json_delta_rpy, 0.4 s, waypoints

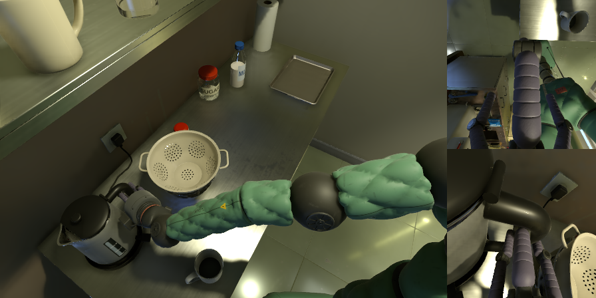R 782 -385 144, 71 -58 -40, -1 -58 82, 33. L 569 35 394, 0 0 -100, 0 -100 0, 102. Camera 476 -74 822, 2 -58 -82, -100 -4 1

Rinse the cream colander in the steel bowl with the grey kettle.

{"right": {"position": {"x": -0.2, "y": 1.2, "z": -4.3}, "rotation": {"roll": 1.7, "pitch": -0.9, "yaw": 0.2}, "grip": 0.00}, "left": {"position": {"x": -1.3, "y": 0.2, "z": 0.5}, "rotation": {"roll": -0.1, "pitch": -0.1, "yaw": 0.0}}}
